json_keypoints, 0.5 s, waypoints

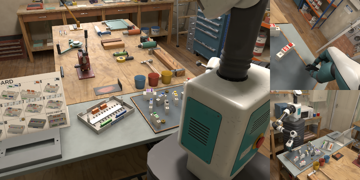R 345 -600 117, 0 0 -100, 11 -99 0, 1, tips 15 35 124, 17 59 126, 6 44 64, -10 41 57, -21 41 52. Base. Camera -229 454 812, 66 -53 -53, -62 -78 -1
{"arm": {"points": [344.9, -600.1, 236.9, 344.0, -590.1, 116.9, 346.2, -610.9, 117.0], "thumb": [14.8, 35.4, 124.2], "index": [16.9, 58.9, 125.8], "middle": [6.4, 43.8, 64.3], "ring": [-9.5, 40.9, 57.4], "little": [-21.4, 40.8, 52.1]}, "base": [0.0, 0.0, 0.000]}

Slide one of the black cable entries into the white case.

{"arm": {"points": [345.1, -600.7, 242.9, 344.0, -590.5, 123.0, 346.2, -610.4, 122.9], "thumb": [17.8, 50.4, 119.2], "index": [18.6, 44.0, 120.5], "middle": [6.4, 44.8, 62.4], "ring": [-10.5, 43.0, 55.7], "little": [-21.3, 41.4, 51.2]}, "base": [0.0, -0.3, -0.001]}
